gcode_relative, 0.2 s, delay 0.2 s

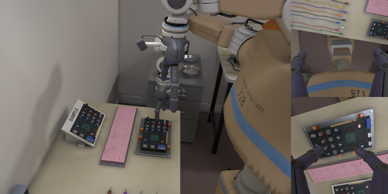R 282 -352 137, 0 0 -100, 48 88 0, 63, tips 0 -41 146, 0 39 146. L 347 8 470, 0 0 -100, 0 -100 0, 126, tips 0 75 146, 0 -74 147. Base. Camera 493 626 848, -12 -83 -54, -99 11 6

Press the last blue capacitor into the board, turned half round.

T1 G91 G1 X3.3 Y-0.2 Z6.2 A0.0 B-0.1 C4.2 S65.8
